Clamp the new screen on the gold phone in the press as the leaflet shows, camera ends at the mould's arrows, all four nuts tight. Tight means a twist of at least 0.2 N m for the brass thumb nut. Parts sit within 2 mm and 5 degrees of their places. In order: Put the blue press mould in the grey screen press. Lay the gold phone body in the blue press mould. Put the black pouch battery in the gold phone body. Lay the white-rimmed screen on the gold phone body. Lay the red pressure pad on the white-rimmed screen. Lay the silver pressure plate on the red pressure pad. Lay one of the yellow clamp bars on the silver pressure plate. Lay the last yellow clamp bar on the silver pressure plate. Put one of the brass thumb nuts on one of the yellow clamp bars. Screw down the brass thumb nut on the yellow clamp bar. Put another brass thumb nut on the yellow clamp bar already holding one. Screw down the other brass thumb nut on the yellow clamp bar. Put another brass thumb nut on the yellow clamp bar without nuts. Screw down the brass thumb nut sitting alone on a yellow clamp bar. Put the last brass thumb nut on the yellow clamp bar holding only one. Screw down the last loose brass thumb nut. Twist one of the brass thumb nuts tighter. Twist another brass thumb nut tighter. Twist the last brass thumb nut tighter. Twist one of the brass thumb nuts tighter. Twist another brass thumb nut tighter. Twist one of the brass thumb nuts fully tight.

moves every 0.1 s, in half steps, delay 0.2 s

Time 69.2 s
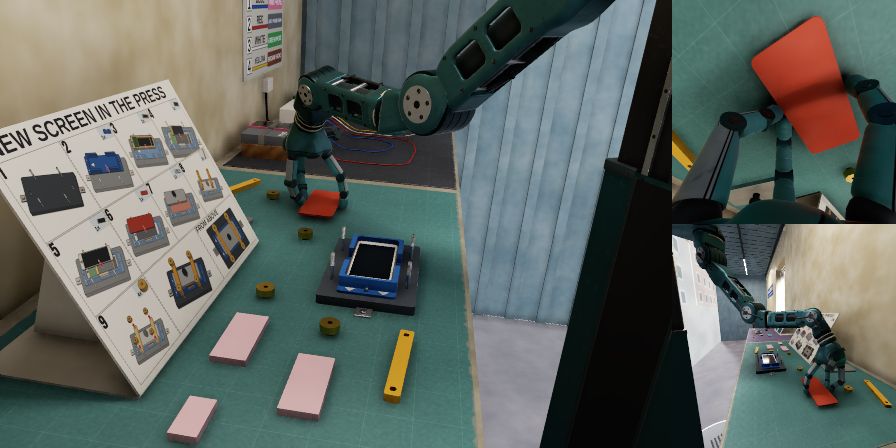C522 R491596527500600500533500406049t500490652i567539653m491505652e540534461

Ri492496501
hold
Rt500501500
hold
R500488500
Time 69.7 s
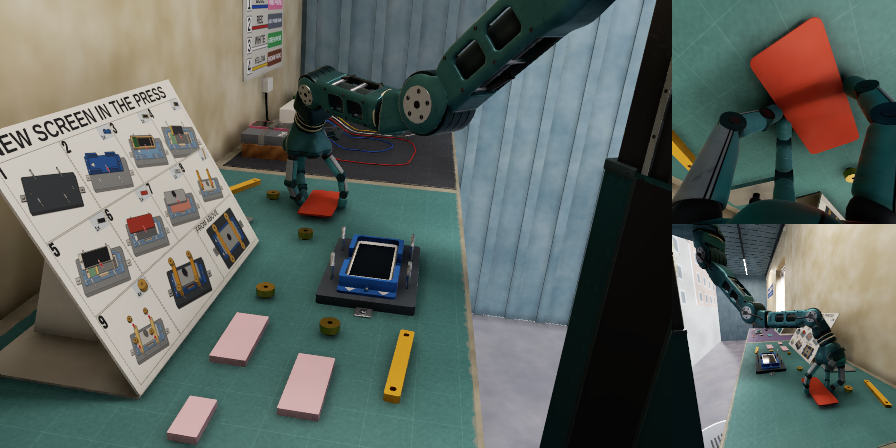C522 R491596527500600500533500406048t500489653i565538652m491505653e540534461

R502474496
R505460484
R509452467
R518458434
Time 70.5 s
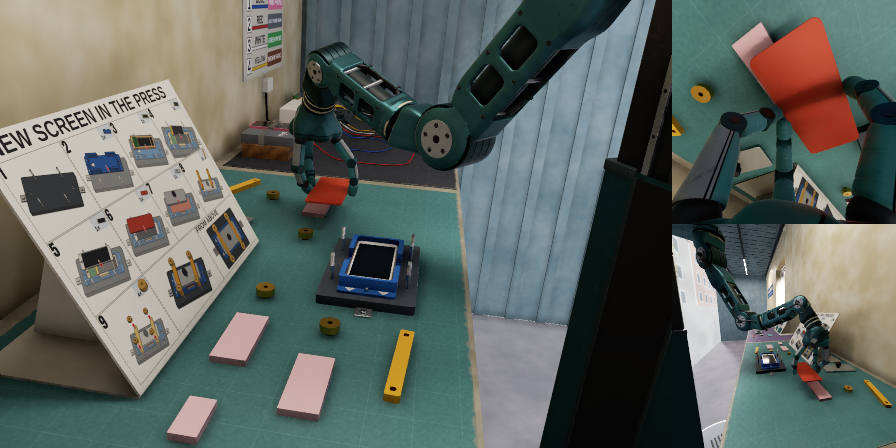C522 R496584510499600501533501406048t500489653i565538652m491505653e546543450

R535486378
R535486380
R535486378
R533490378498498498500
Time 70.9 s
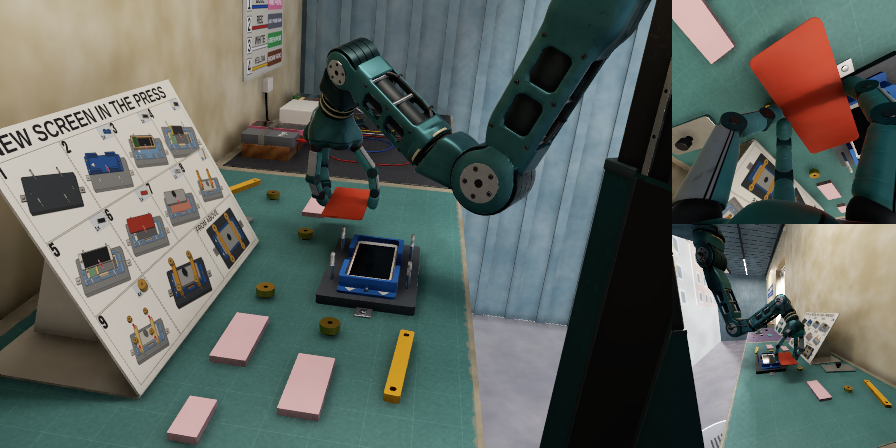C522 R503580483499600501534501406048t500489653i565538652m491505653e556553433

R532500387
R524524415
R515546448
R508548475
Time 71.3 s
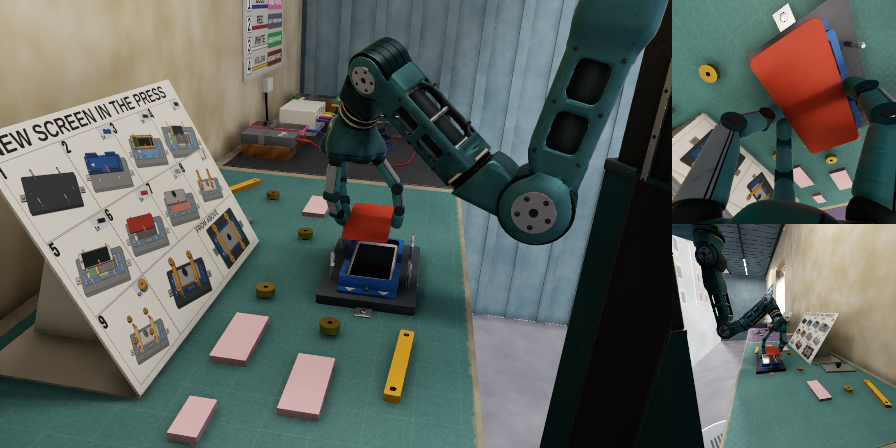C522 R510579460499600501535501406048t500489653i565538652m491505653e568557421

R501538492
R498520500
R500506500
hold
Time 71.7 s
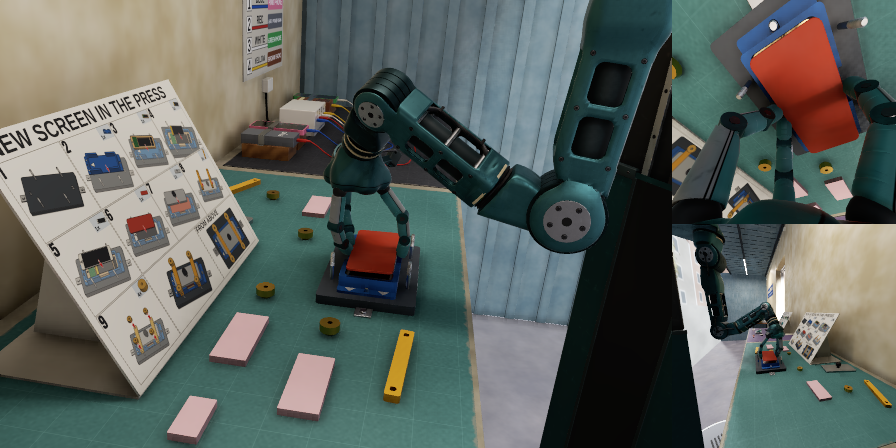C522 R512589453500600500535500406048t500489653i565538652m491505653e575557417

hold
R500496500499500508500
R500494500497502516500
R500500498499502512500
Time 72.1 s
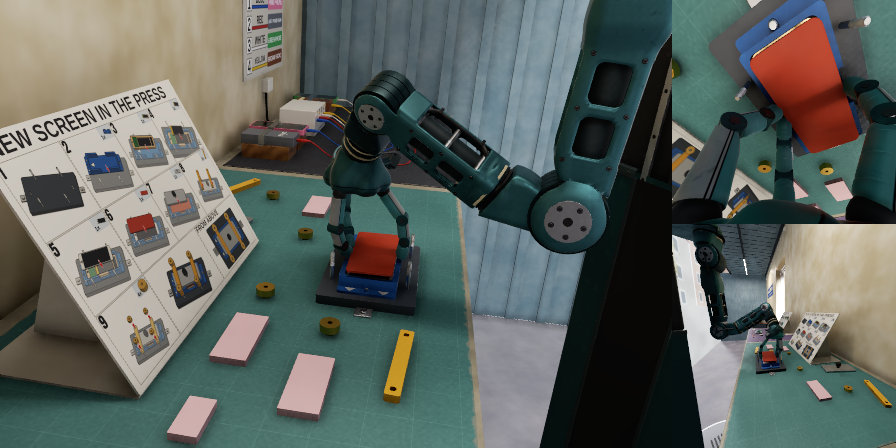C522 R512589453499600500535500406048t500489653i565538652m491505653e576557417

R500506500
R502506502
R504504504500500498500
R502508502501500492500
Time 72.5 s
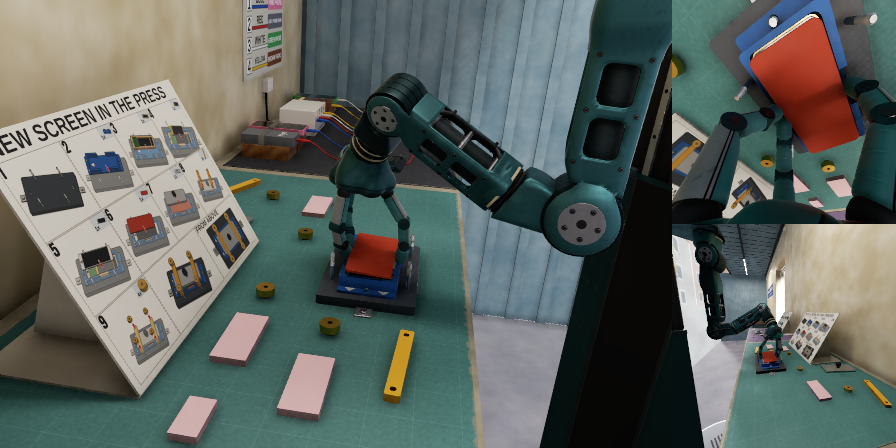C522 R512589453492600499534502406048t500489653i565538652m491505653e579557416

R498512500503500488500
R498510500
R498504498t500500499m502499499
hold
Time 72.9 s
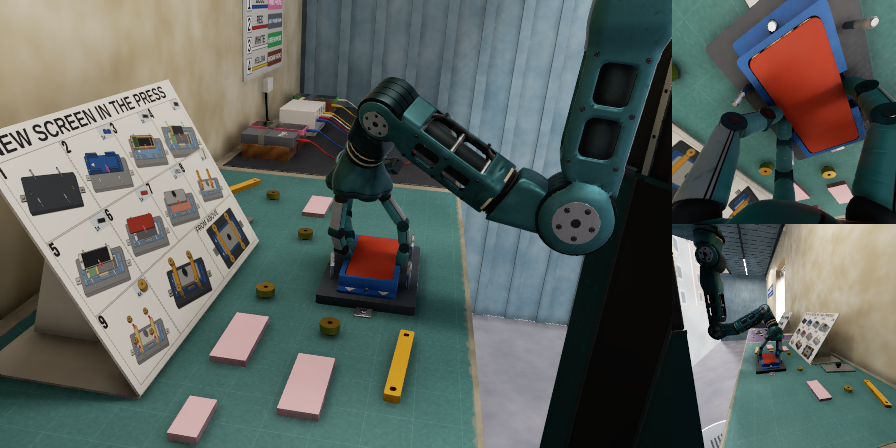C522 R512591453498600500534501406048t500490653i565538652m490506653e578557416

R500500500
Rm503499499
hold
Rt500500501i500500502
Ri497499502
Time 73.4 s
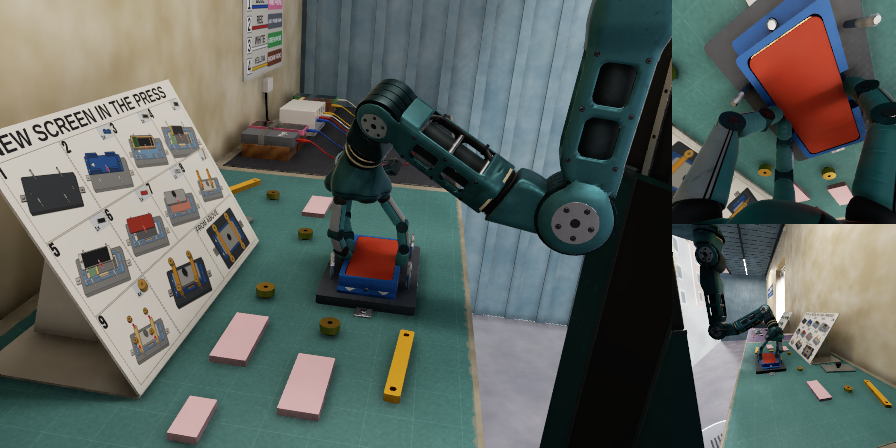C522 R512591453498600500534501406047t500490652i565538652m491505653e578557416

Rt500500501i496497503
Rt500499501i496498503
Rm501499499
Ri499500502m500500499
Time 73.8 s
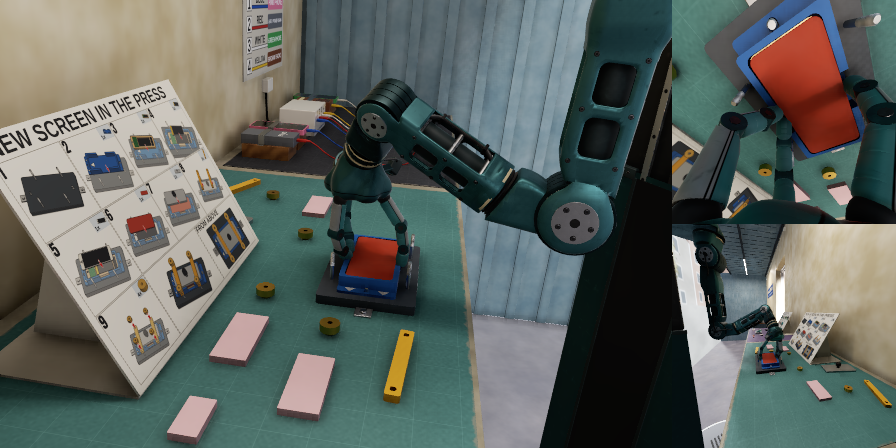C522 R512591453498600500534501406048t500490653i566538653m492505652e577557416

hold
hold
Rt500500499i506504496m500500501
Rt500500498i504503497
Rt500500498i505503497
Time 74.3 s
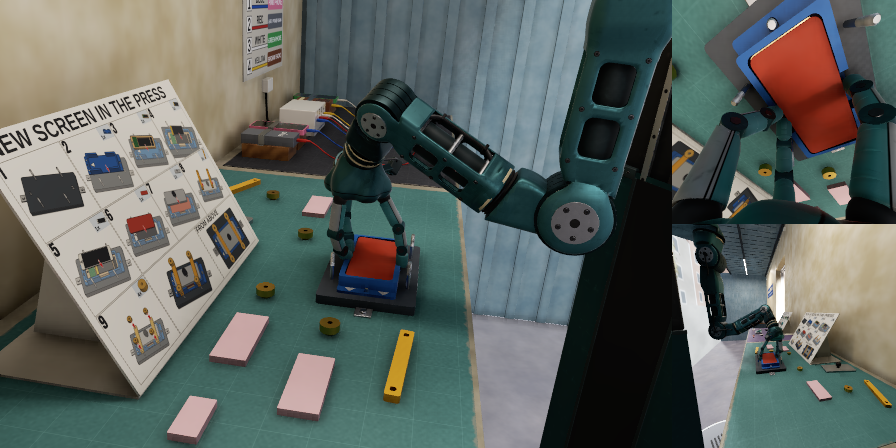C522 R512591453498600500534501406049t500490653i567539655m491505652e577557416

hold
hold
R500494500t500500501m501499499
R498486500t500500503i500500501
R498478500t500501503
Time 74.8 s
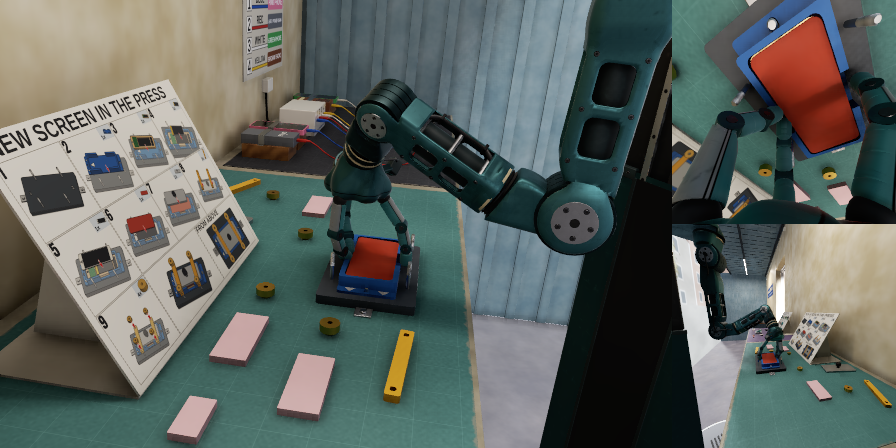C522 R512591453498600500534501406053t500490651i573542652m491505653e577557416

R500472500t500501501
R500464500t500500499
R500458500m499500500
R500462500
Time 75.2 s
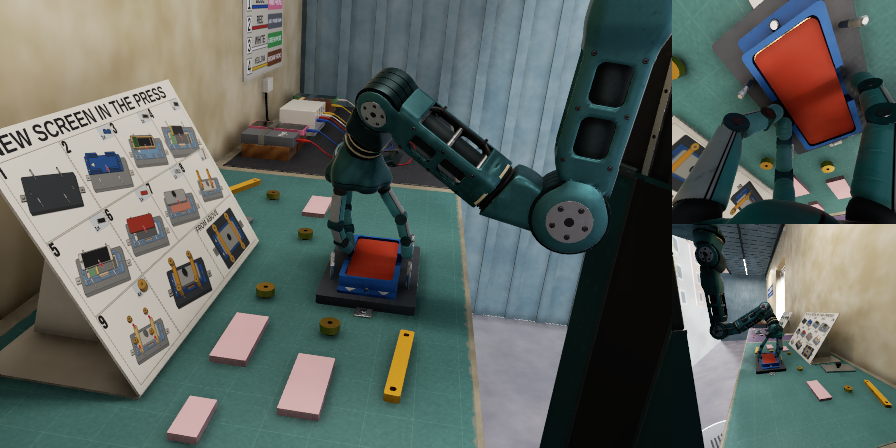C522 R512587453498600500534501406052t500490654i573542652m492505652e576557417

R500472500
R500484500
hold
hold
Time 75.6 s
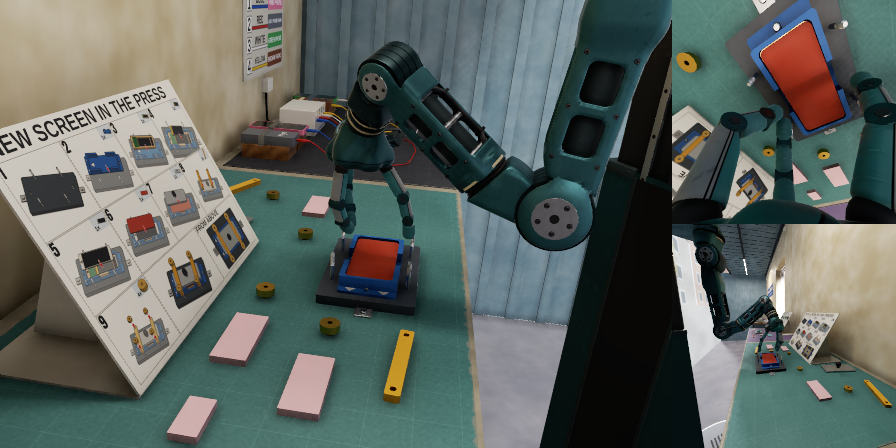C522 R512579453498600500534501406053t500490653i573542653m491505652e572557418

hold
R498496500500500498500t500480499i454474500m483510500
R498492500500500496500
R500494500
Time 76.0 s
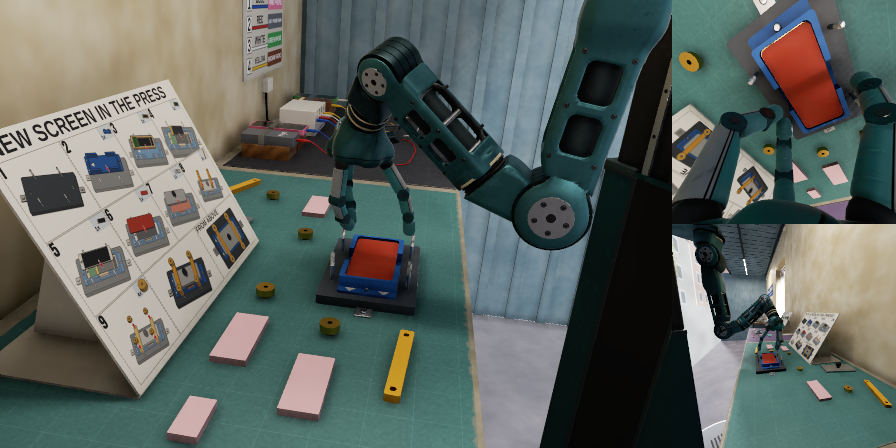C522 R512578453498600500534501406052t500489653i571541653m491505652e571557419

R500498500500500498500t500495500
Ri496498499
hold
hold
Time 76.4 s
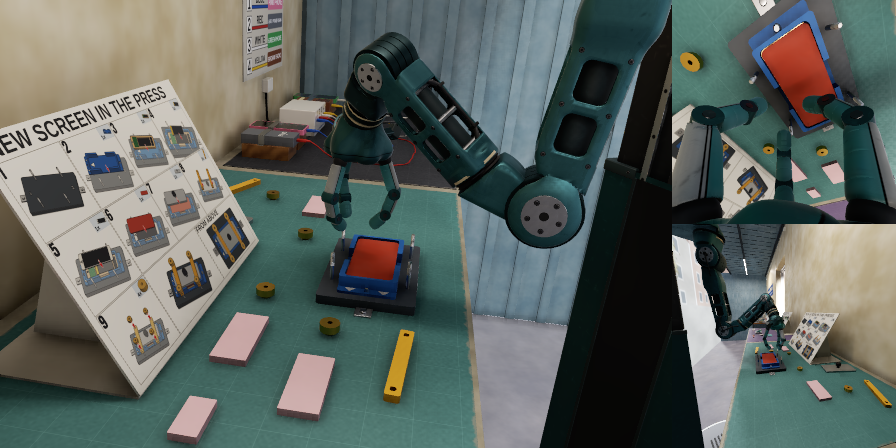C522 R512577453500600500534500406044t500470652i528516653m475515652e569557419

B500500495
B500500486
B500500475
B500500465
B500500455
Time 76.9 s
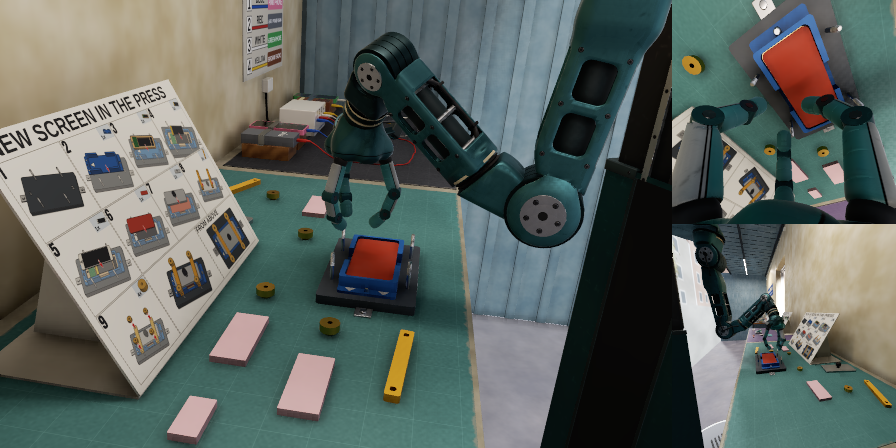C522 R512577455500600500532500405044t500469652i527516653m474515652e569557420

R502500502 B500500447
B500500440
B500500433
B500500429
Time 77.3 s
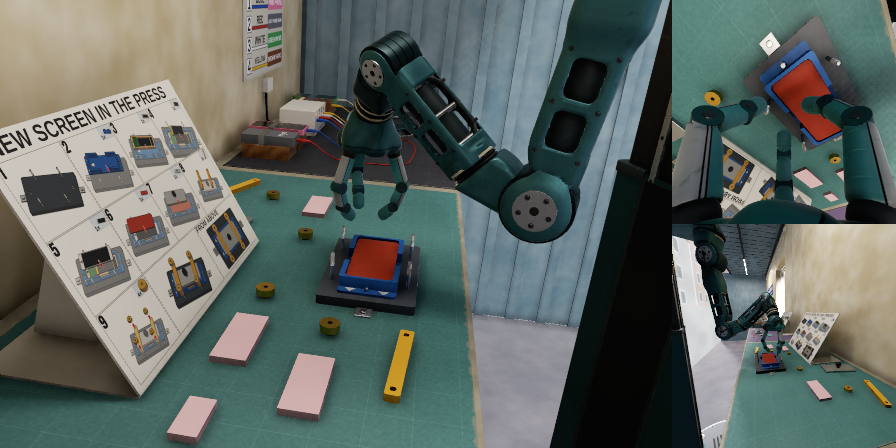C522 R517577466500600500520500402044t500469652i527516653m474515652e569557423

B500500425
B500500422
B500500421
B500500422
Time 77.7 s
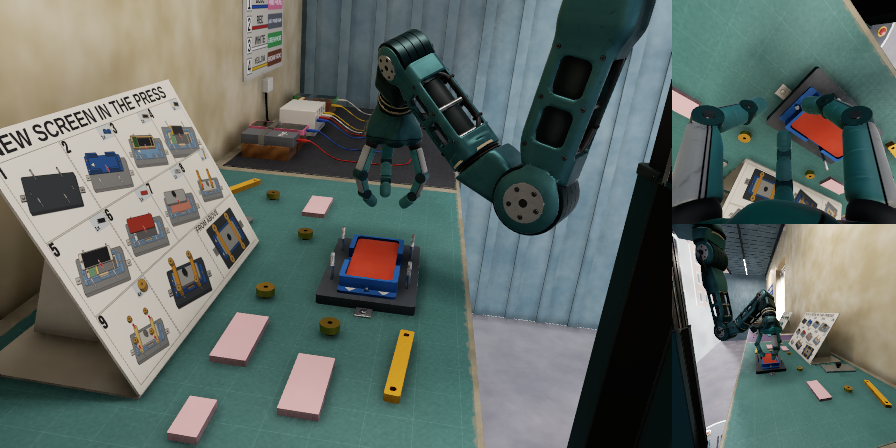C522 R529577482500600500498500400044t500469652i527516653m474515652e570557429

B500500423
B500500425
B500500430
B500500436
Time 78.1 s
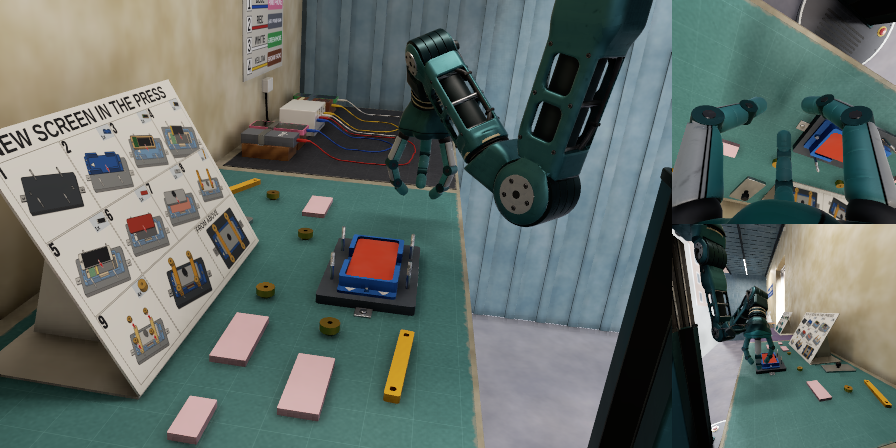C522 R545577497500600500474500403044t500469652i527516653m474515652e572557436

B500500442
B500500450
B500500459
B500500469
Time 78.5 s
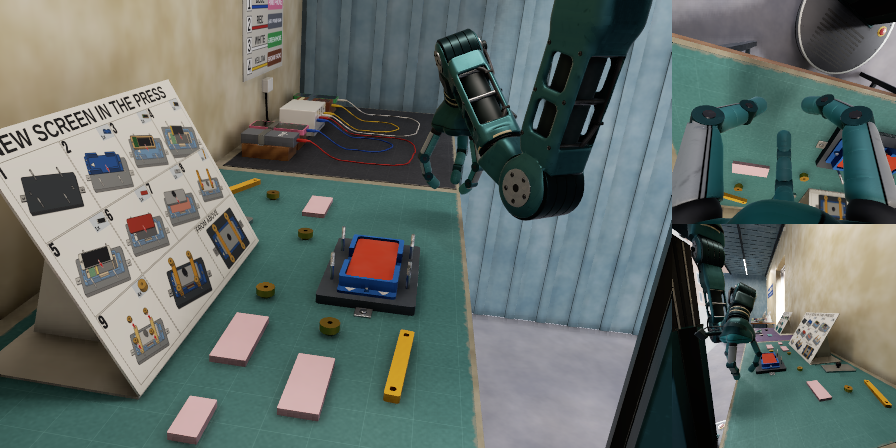C522 R559577505500600500457500409044t500469652i527516653m474515652e575557441

B500500478
R498500499 B500500489
hold
hold
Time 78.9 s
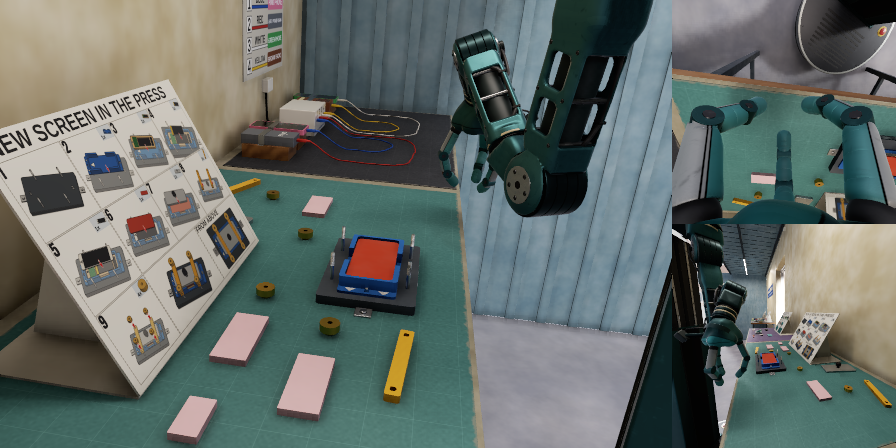C522 R569577509500600500447500415044t500469652i527516653m474515652e577557443

R476502497500492500500 B500500500
R450502497500482500500
R428504494500474500500
R410506493500470500500
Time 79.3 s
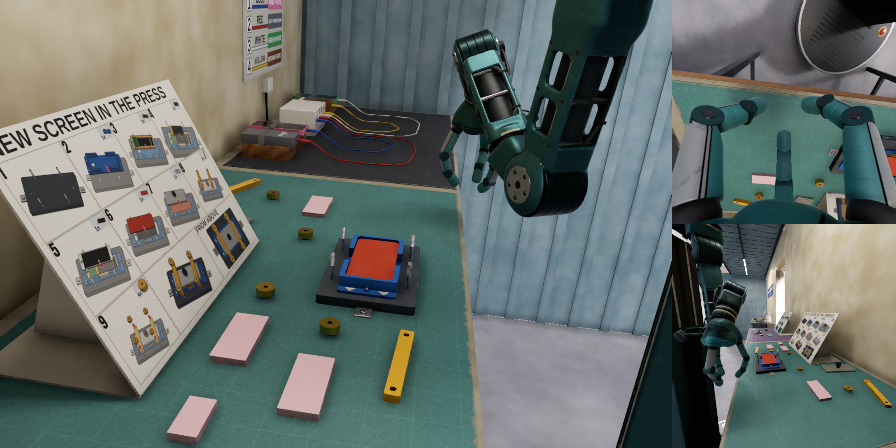C522 R569577509500600500447500415044t500469652i527516653m474515652e577557443

R394506492500464500500
R385506491499460502500
R380506490499458502500
R379506489499458502500
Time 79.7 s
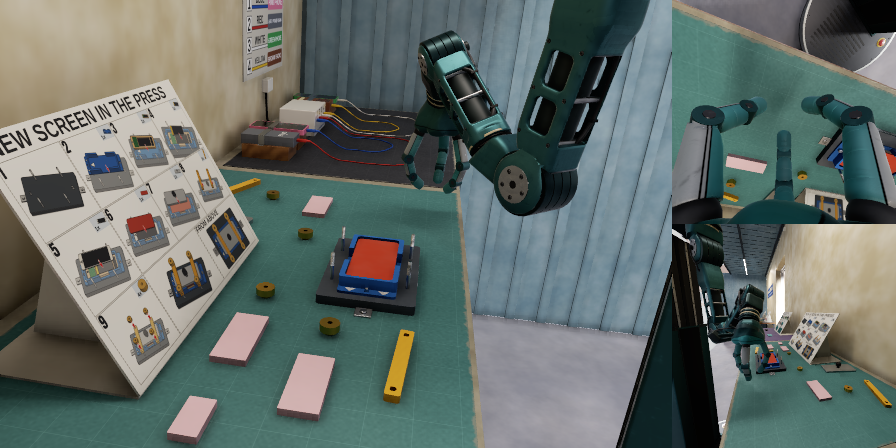C522 R552578508501600500465500406044t500469652i527516653m474515652e573556444

R379506489501458503500
R379506492501458503500
R379506492499458502500
R380506490499458502500
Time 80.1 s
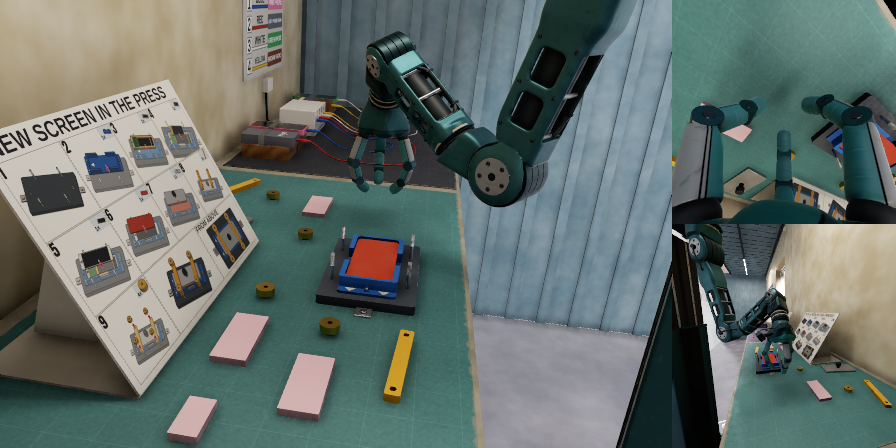C522 R522580505501600500500500400044t500469652i527515653m474515652e564554449

R379508489501458503500
R378506491501458503500
R379506492501458503500
R381506493499458502500
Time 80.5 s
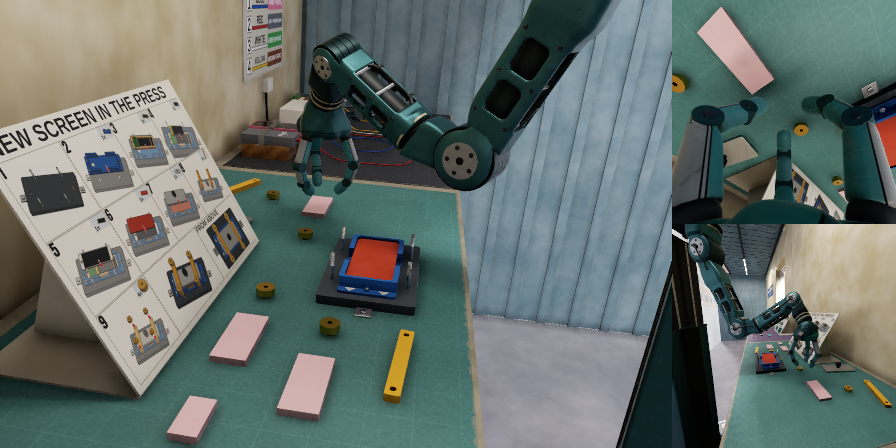C522 R496581503501600500532500405044t500469652i527515653m474515652e551550453

R379506492499458502500
R384506493500460504500
R397506494500464504500
R414508493501470503500
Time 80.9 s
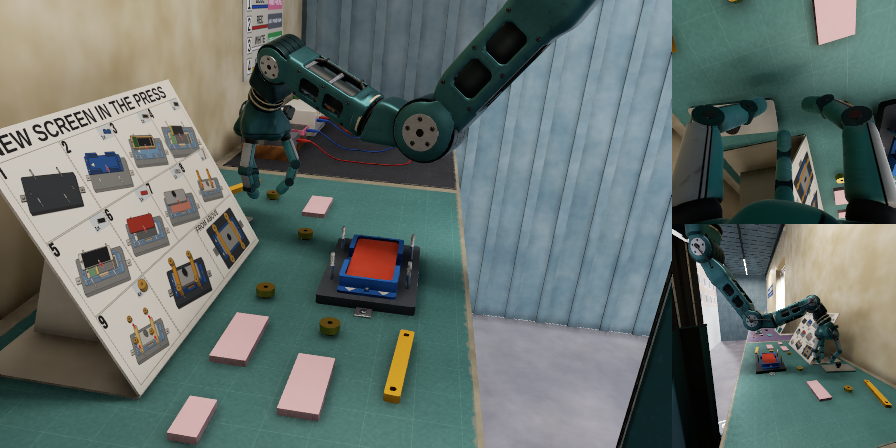C522 R469583501502600500560499420044t500469652i527515653m474515652e536541457

R443512497501480503500
R467514500501488503500
R486510503
hold
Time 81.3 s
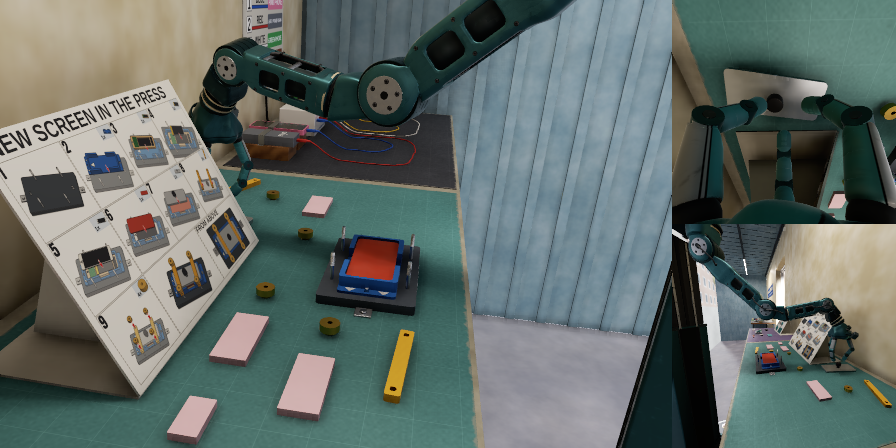C522 R450585499501600500577499436044t500469652i527515653m474515652e523530460

hold
hold
R501508506
R501518510
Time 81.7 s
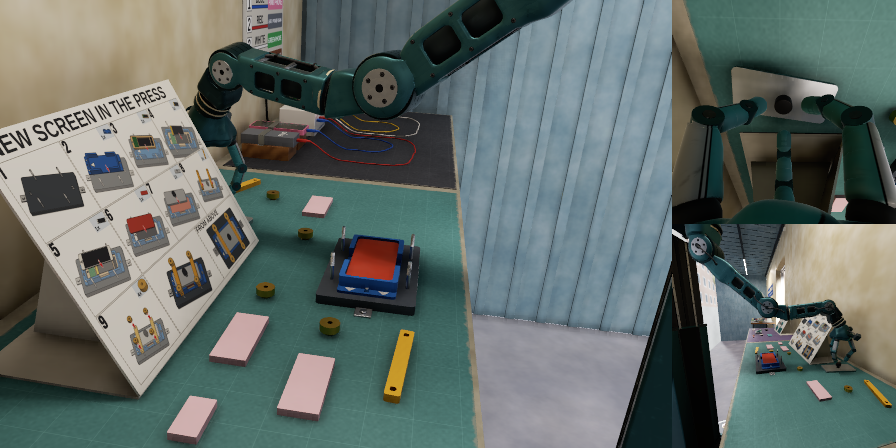C522 R449586499500600500578500437044t500469652i527515653m474515652e522528460

R499522509
R500522504
R500518500
R500514500
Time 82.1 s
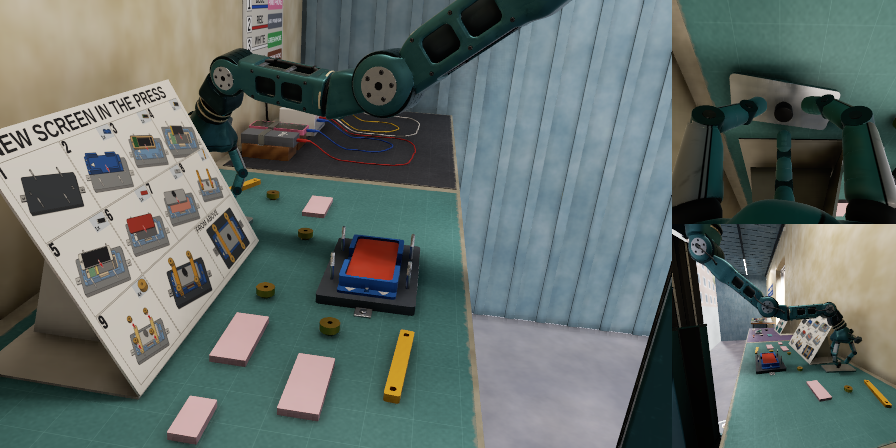C522 R449589500500600500578500437044t500469652i527515653m474515652e522528461

R500508500
hold
hold
R500500500t500505500i495497500m504497500
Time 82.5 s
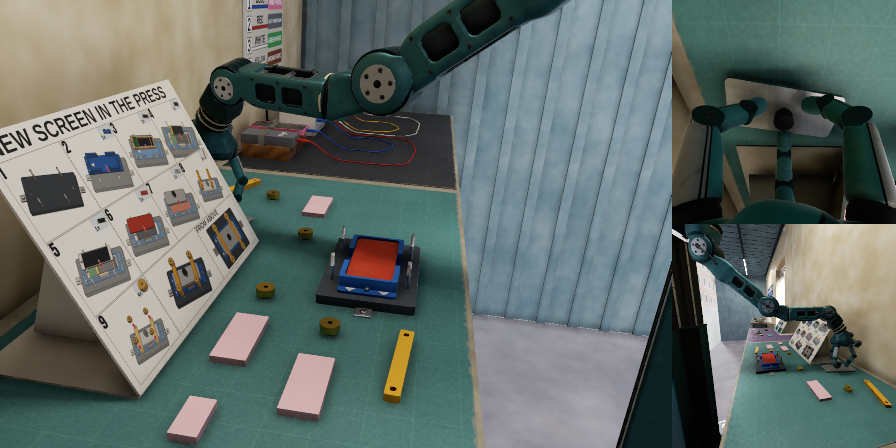C522 R449593500500600500578500437044t500469652i527515653m474515652e522527461

R500502500t500511500i490494500m509495500
Rt500512500i489494500m510494500
Rt500512500i489494500m510494500
Rt500502499i497498498m504498498
Rt500508494i487492491m515491490
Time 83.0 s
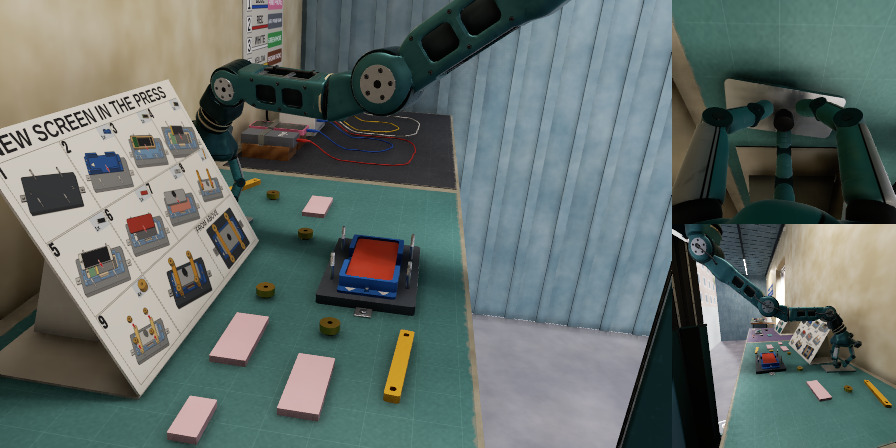C522 R449593500500600500578500437027t500479652i519511653m480512653e522527461

Rt500519487i475486480m528484479
Ri477487484m526485482
Rt500517490m525486483
Ri479488486
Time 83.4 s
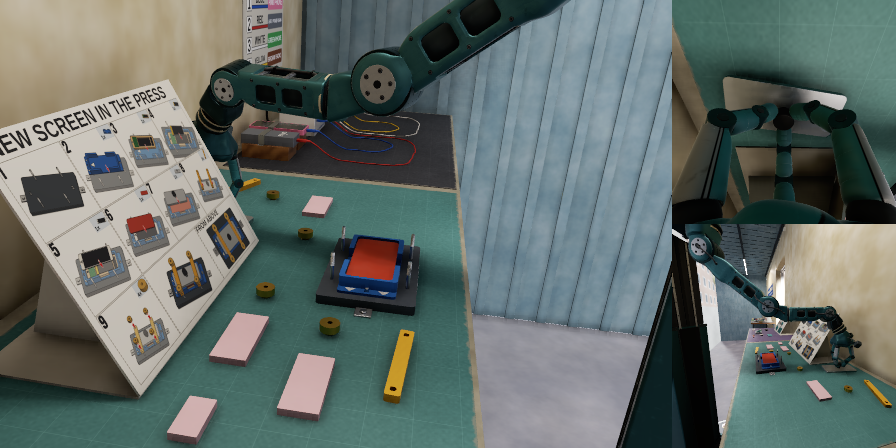C522 R449593501500600500578500437017t500484650i514508650m484509651e522527461

R498488499
R500478500
R500470500
R501466498
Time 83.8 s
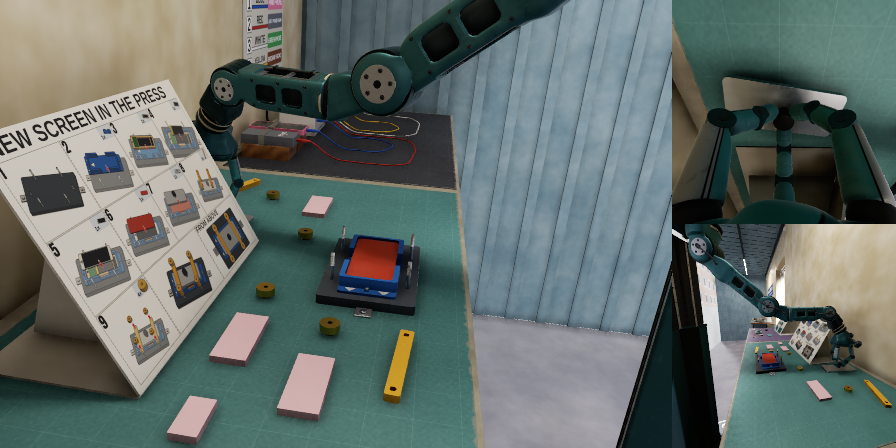C522 R449592501500600500578500437017t500484650i513508650m484509651e522527461

R501468498t500520489i476486482m528483480
R501476498t500522486i472484478m531482476
R500488500t500525484i470482475m534480472
Rm534480472
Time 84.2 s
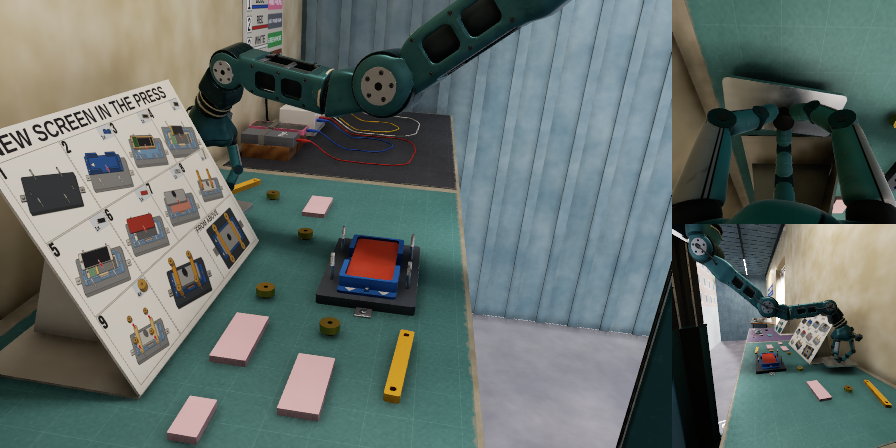C522 R448586500500600500578500437017t500484650i513508650m484509651e522528461

Rm534480472
Rm534480472
R502496501
R502486501e500490500
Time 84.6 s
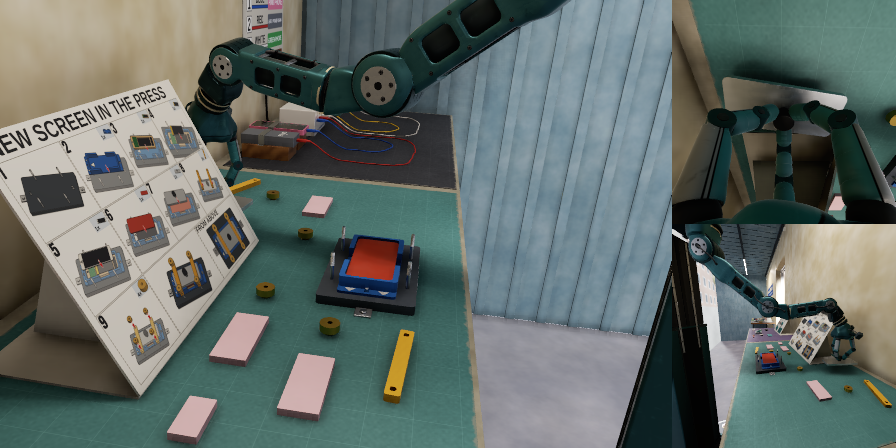C522 R448585500500600500578500437016t500484650i513508650m484509651e522528461

R501472498e500474500
R500460500e500462500
R501460498e500460500
R501470498e500470500
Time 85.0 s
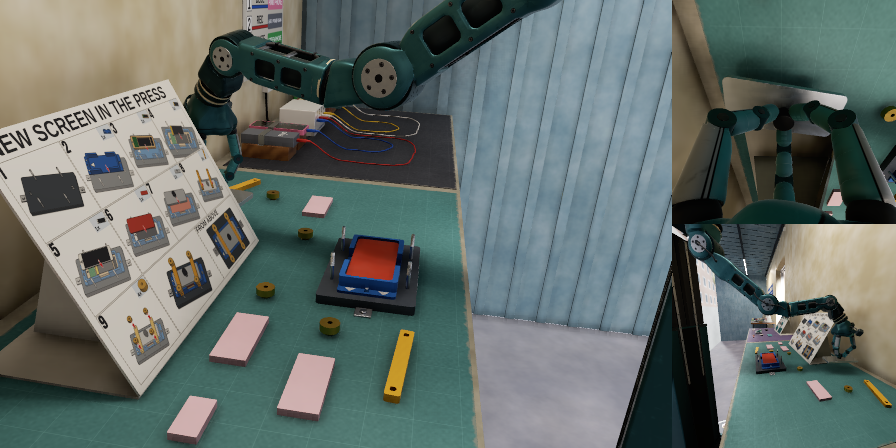C522 R448580500500600500578500437016t500484650i513508650m484509651e522525461

hold
R500498500
hold
hold
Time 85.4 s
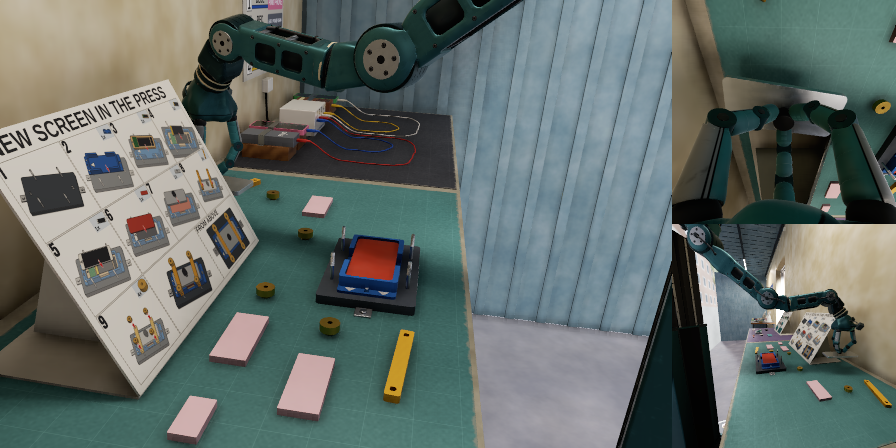C522 R449576500500600500578500437016t500484650i513508650m484509651e522519461

hold
Ri470482476m534479472 B499500499
Ri470482476m534479471 B496500493
Ri471482476m534479471 B490500482
Ri471482476m534479471 B483500470
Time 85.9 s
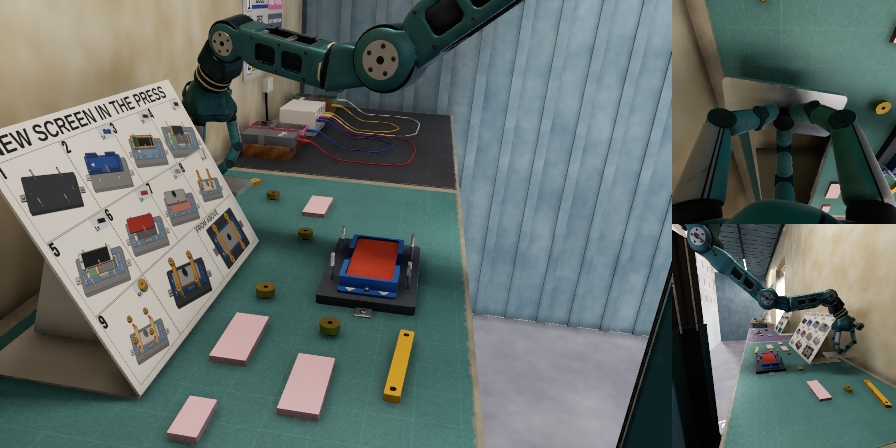C522 R449576500500600500578500437016t500484650i513508650m484509651e522519461

R506494501i471482476m533479471 B476501459
Ri471482476m533479471 B470501449
R506494501i471482476m533479471 B464502441
Ri471482476m533479472 B460502434
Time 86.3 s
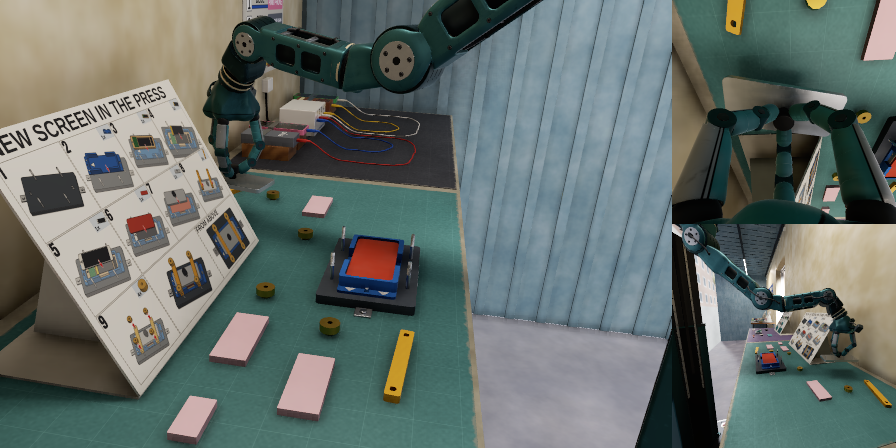C522 R461576509500600500572500431016t500484650i513508650m484509651e531519463

R503498499i471482476m533479472 B457503428
Ri471482476m533479472 B456503425
Ri471482477m533479472 B455503424
Ri471482477m533479472 B454503424
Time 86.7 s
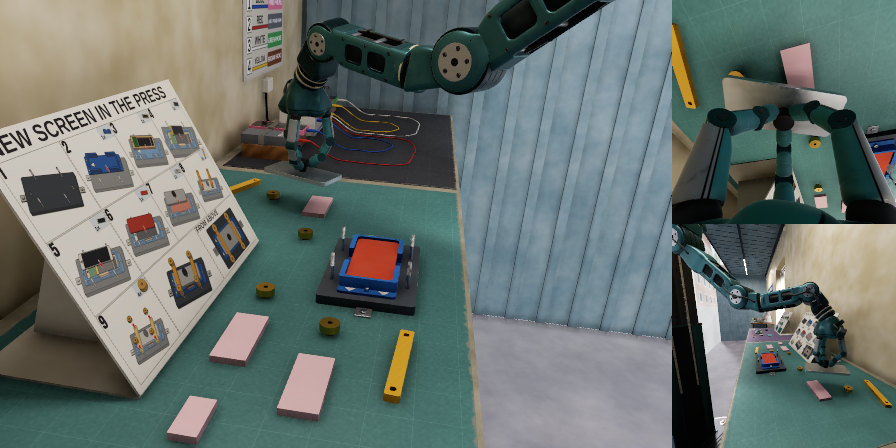C522 R495576524500600500557500418016t500484650i513508650m484509651e554519465

R500498498500502500500i471482476m533479471 B456503426
Ri471482476m533479471 B458503430
R498498500i471482477m533479472 B461503435
Ri471482477m533479472 B465502443
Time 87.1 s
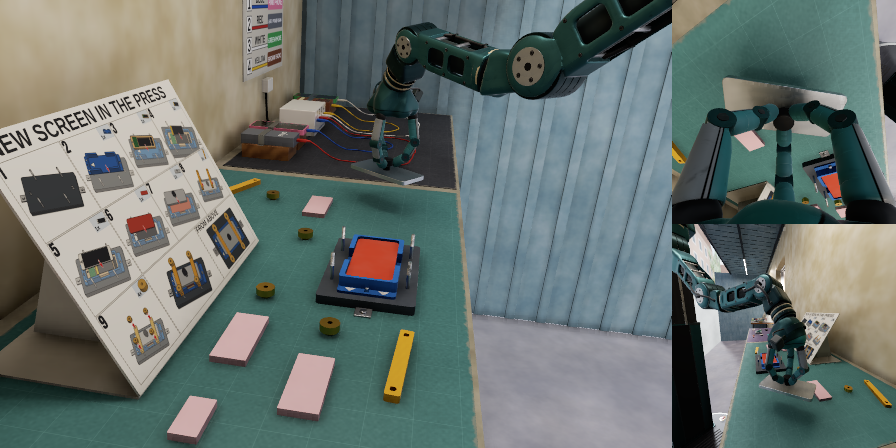C522 R537576532500600500536500407016t500484650i513508650m484509651e581519462

Ri471482477m533479472 B471502452
R496500500i471482476m533478471 B477501462
R496500501i471482476m533478471 B483501473
Ri471482477m533478472 B490501484
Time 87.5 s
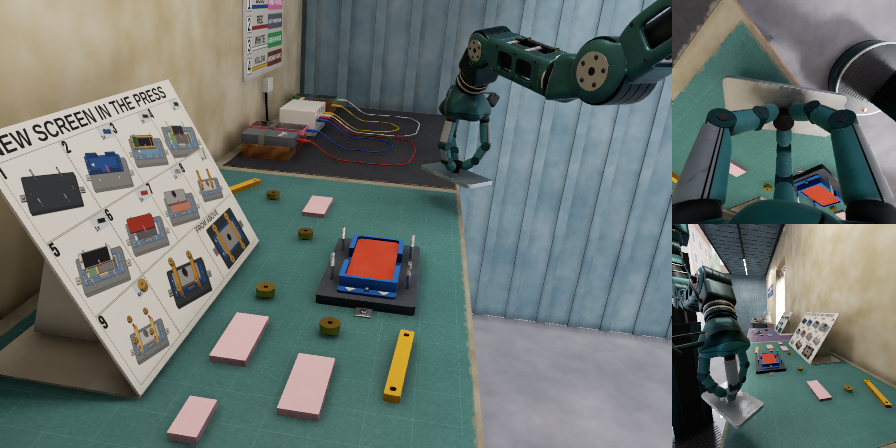C522 R570575532500600500518500402016t500484650i513508650m484509651e600519455

R496500501500498500500i471482477m533478472
Ri471482477m533478472
Ri471482476m533478471
Ri471482476m533478471
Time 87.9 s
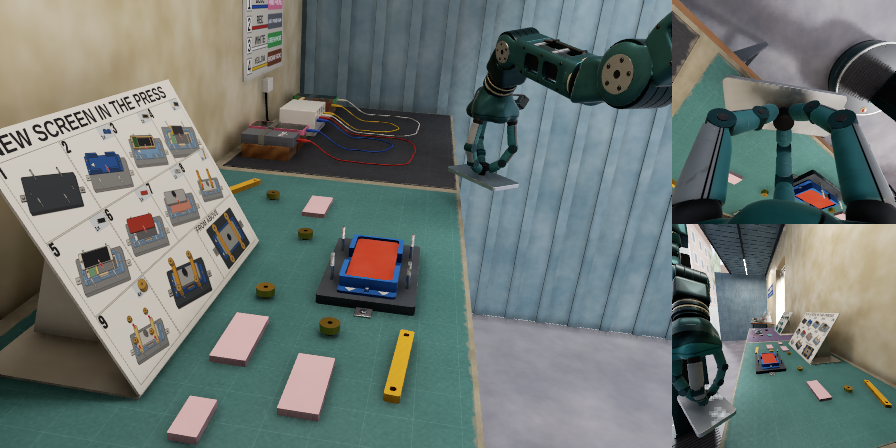C522 R580575530500600500513500401016t500484650i513508650m484509651e606519451

Ri471482477m533478471
Ri471482477m533478471
Ri471482477m533478471
Ri471482477m533478471
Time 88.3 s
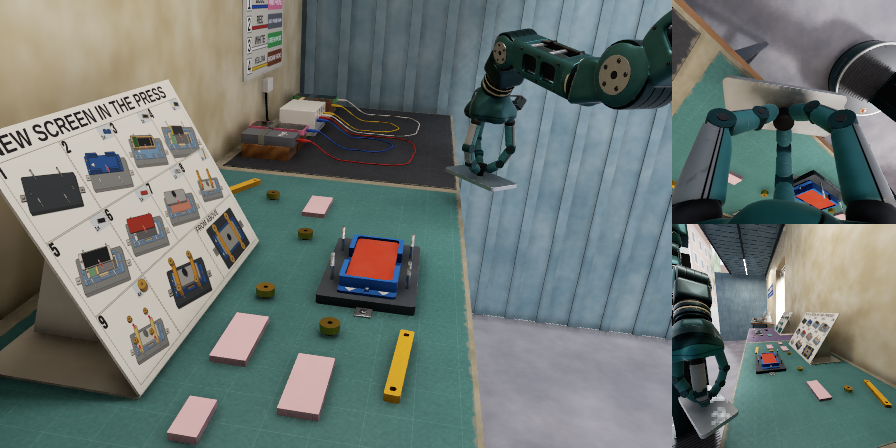C522 R579576531500600500514500401016t500484650i513508650m484509651e606519451

Ri471482477m533478471
Ri471482477m533478471
R497498493500502500500i472482477m533478471 B500500500
R483496473500506500500i472481477m533478471
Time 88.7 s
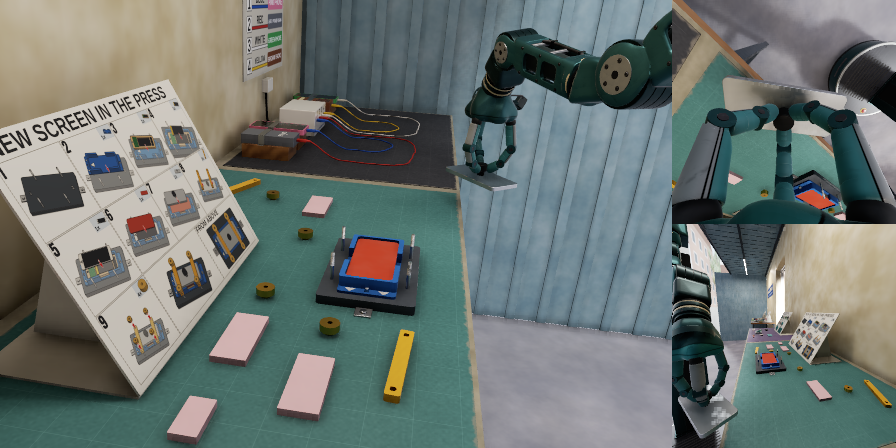C522 R579576531500600500514500401016t500484650i513508650m484509651e606519451

R464496452500510500500i472481477m533478471
R448496432500516500500i472481477m533478471
R437496416500520500500i472481477m533478471
R428496402500522500500i472481477m533478471
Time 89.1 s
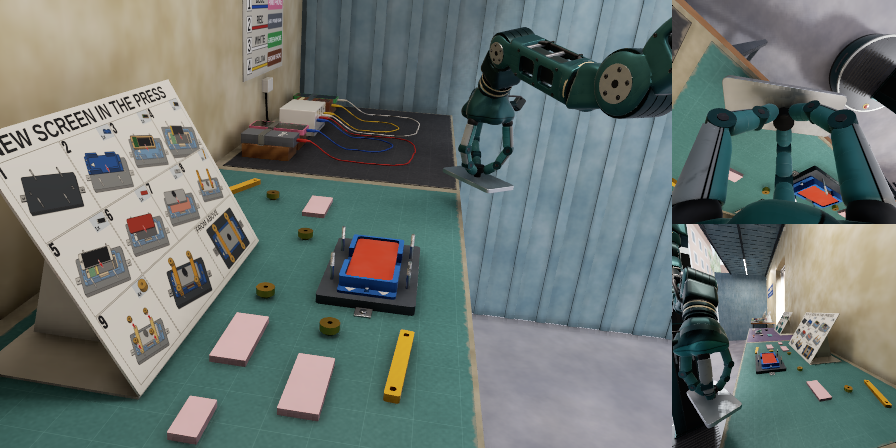C522 R575575525500600500510500400016t500484650i513508650m484509651e604523447

R423496397500524498500i472481477m533478471
R421496395498524498500i472481477m533477471
R421496393498524500500i472481477m533477471
R421498393498526500500i472481477m533477471
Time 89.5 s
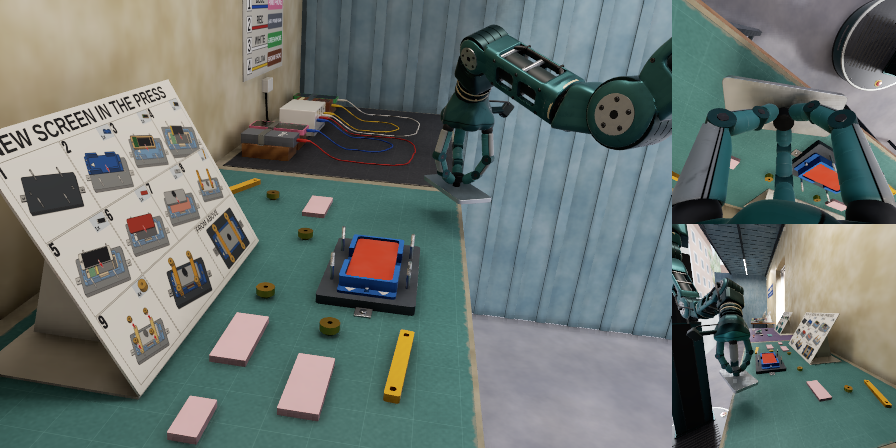C522 R560575505500600501493501400016t500484650i513508650m484509651e598530434

R421496395498526498500i472481477m533477471
R421494395500524498500i472481477m533477471
R421496395500524500500i472481477m533477471
R421498393498524500500i472481478m533477471
